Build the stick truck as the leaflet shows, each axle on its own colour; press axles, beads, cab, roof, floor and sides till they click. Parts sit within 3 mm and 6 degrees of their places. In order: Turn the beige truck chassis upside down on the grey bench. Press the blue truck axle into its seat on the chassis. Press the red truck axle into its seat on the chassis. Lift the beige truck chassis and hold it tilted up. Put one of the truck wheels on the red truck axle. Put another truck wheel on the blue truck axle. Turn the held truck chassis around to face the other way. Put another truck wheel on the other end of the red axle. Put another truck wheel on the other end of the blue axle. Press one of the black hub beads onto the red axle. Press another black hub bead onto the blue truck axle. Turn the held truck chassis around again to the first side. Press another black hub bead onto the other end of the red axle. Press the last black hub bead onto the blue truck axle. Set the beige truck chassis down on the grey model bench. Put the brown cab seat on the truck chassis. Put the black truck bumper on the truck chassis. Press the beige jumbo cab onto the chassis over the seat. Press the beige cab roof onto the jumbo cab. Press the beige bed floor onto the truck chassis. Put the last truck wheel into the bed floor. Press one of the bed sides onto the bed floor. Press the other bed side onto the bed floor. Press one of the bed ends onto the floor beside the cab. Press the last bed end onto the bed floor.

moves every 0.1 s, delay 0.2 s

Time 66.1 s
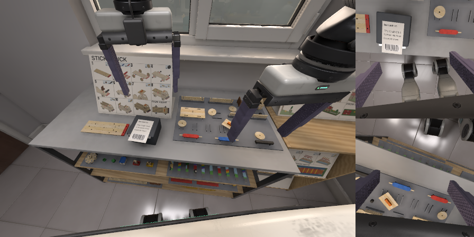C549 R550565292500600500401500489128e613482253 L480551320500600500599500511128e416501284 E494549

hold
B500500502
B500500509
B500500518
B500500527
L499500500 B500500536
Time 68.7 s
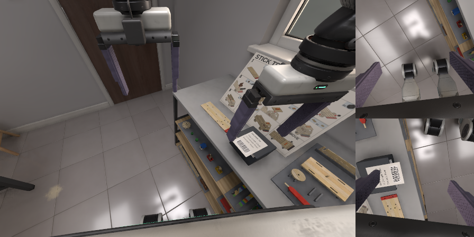C549 R550565292500600500401500489128e614482252 L479551320500600500599500511128e417501285 E494549

B500500523
R501500500 B500500514
L501500500 B501500506
B509500500
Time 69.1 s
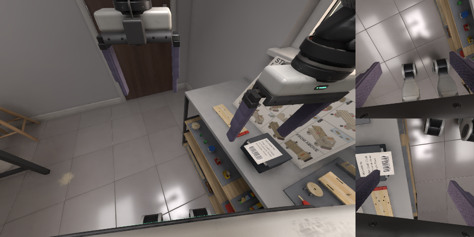C549 R550565292500600500401500489128e613482253 L479551320500600500599500511128e416501284 E494549

B523500499
B537500499
B548500499
B554500498
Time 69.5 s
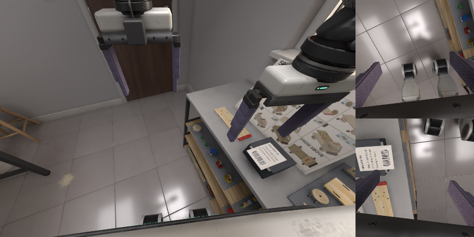C549 R550565292500600500401500489128e613482252 L480551320500600501599500511128e416501282 E494549

B554500498
B548500499
B537500499
B523500499
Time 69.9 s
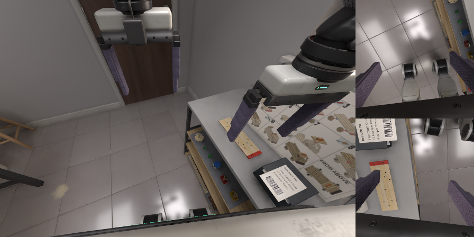C549 R550565292500600500401500489128e613482250 L480552320500600500599500511128e417501281 E494549

B508500498
B499500493
B497500482
B499500470
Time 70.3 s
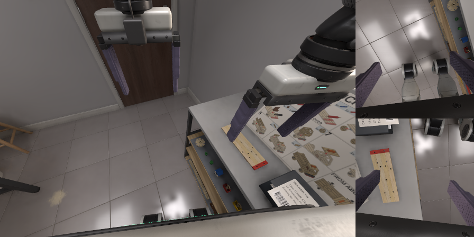C549 R550565292500600500401500489128e613482253 L480552320500600500599500511128e416501284 E494549

R501500500 L501500501 B501500459
L501500500 B501500449
B501500440
L501500500 B500500434
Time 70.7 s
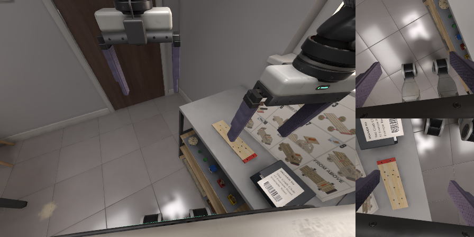C549 R550565292500600500401500489128e612482255 L480551320500600500599500511128e415501282 E494549

R501501500 B500500429
B500500426
B500500424
L500500500 B500500424
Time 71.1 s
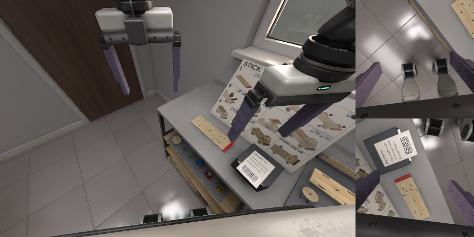C549 R551565291500600500401500489128e612482256 L480551320500600500599500511128e415501282 E494549

B500500425
B500500429
B500500435
B500500443
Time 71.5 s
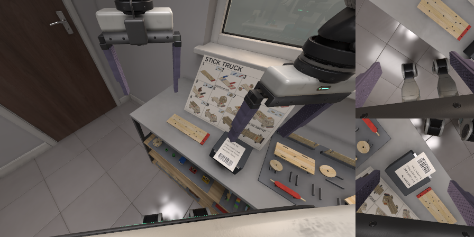C549 R551565291500600500401500489128e612482256 L480551320500600500599500511128e415501282 E494549

B500500451
B500500460
R499500500 B500500471
L499500500 B500500483
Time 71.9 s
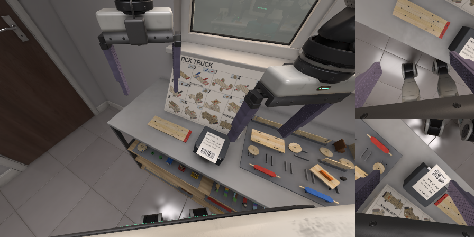C549 R551565291500600500401500489128e613482255 L480551320500600500599500511128e416501283 E494549

R499500501 L498500500
hold
hold
hold
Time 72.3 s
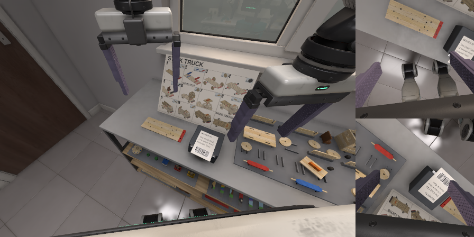C549 R550565292500600500401500489128e613482253 L479551320500600500599500511128e416501284 E494549

hold
E490500
E465500
E434499
E411499
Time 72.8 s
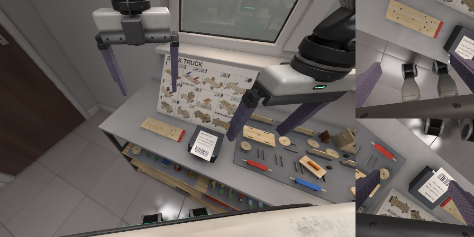C549 R549565293500600500401500487128e613482256 L478551320500600500599500513128e415501282 E493549

E408499
E428499
hold
hold
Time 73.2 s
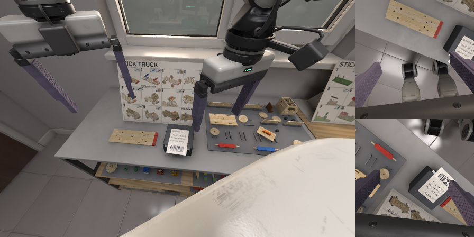C549 R524565306500600500412500453128e596482294 L447551306500600500588500547128e402501249 E473549

hold
hold
hold
hold
hold
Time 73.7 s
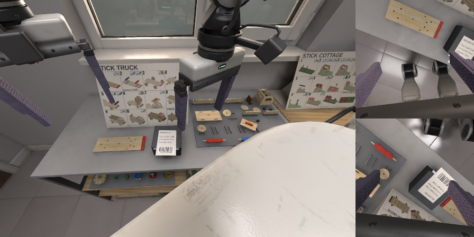C549 R516565308500600500417500445128e590482303 L440551301500600500583500556128e401502239 E467549

L499506502500497500460
L498514504500493500500
L496527507500486500500
L494538511500480500500
L493549515500474500500
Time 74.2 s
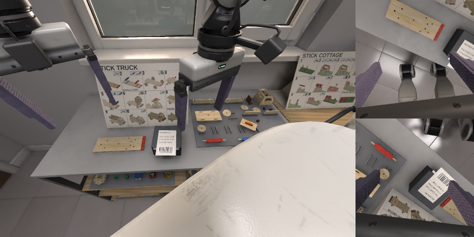C549 R516565308500600500417500445128e590482303 L439556302500600500578500562128e400503240 E467549

L493556517500470500500
L492559517500469500500
L492559517501469500500e501523510
L492556517501471500500
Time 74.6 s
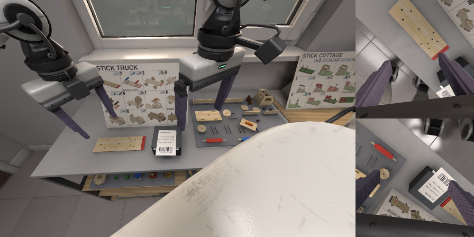C549 R516565308500600500417500445128e590482303 L436578308500600499547501588088e399511243 E467549

L493552515501473500500
L494545512501478500500
L496538509501485500500
L497530505501492500500
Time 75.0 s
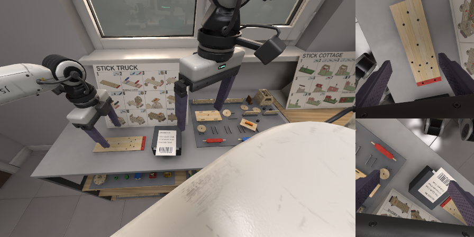C549 R516565308500600500417500445128e590482303 L433603315500600499505501600088e401523248 E467549

L499525502
L500517501
L500510500
hold
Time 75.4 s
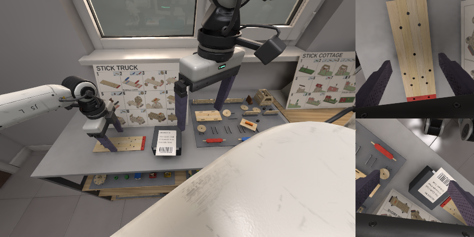C549 R516565308500600500417500445128e590482303 L432616317500600500495500600088e402530251 E467549

hold
hold
hold
L500503500500499500500
L500506500
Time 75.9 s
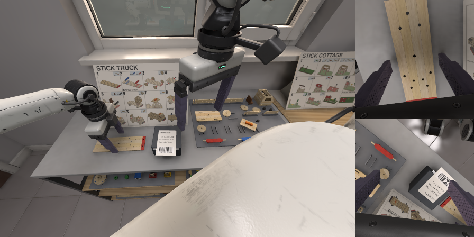C549 R516565308500600500417500445128e590482303 L432617317500600500495500600088e402532251 E467549

L501510500
L501512501
L501511501
L500508500
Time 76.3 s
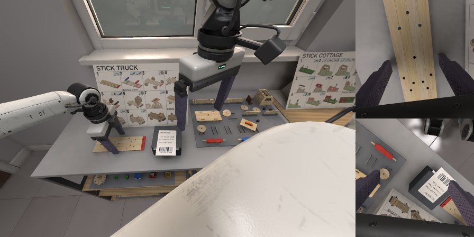C549 R516565308500600500417500445128e590482303 L432620317500600500494500600088e402533251 E467549

L500504500500500501500
hold
hold
L500499500500500500460
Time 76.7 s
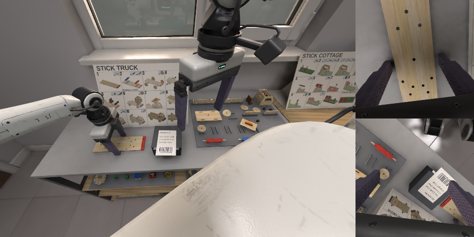C549 R516565308500600500417500445128e590482303 L432623317500600500494500600088e403535252 E467549

L500499500500500500460
L500500500500500500460
hold
L500500500500500500460
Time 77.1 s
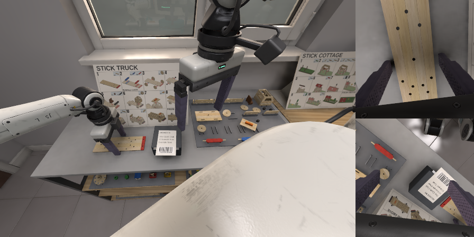C549 R516565308500600500417500445128e590482303 L432623317499600500494500600085e403535252 E467549

L500500500500500500490
L500500500500500500490
L500500500500500500490
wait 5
R500500501499501501500
R500499502498504502500
R501498503497507503500e508504497
R501497504496509504500e511505495
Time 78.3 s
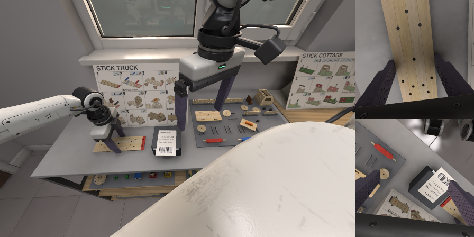C549 R516565308499600499416499445128e590483303 L432623317499600500494500600072e403535252 E467549

R501497505494510506500e515508495
R501496506493512507500e518511496
R501496507492515509500e519513494
R500496507490517510500e521516494
